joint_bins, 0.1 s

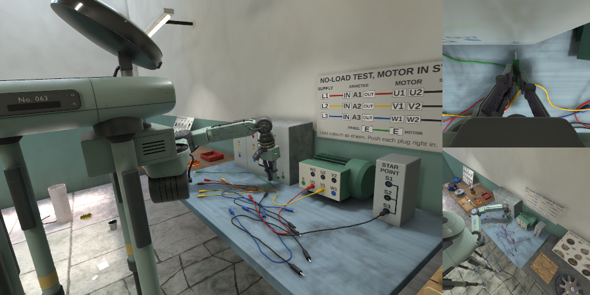R joints -67 97 80 108 -94 -91 -42, 725 96 54, 16 0 -99, 0 -100 0, 11. Torso joints 594. Base. Camera 39 -646 437, 49 84 -23, 85 -51 -8

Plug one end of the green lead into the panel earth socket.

128 128 128 128 128 128 128 0 128 128 128 128
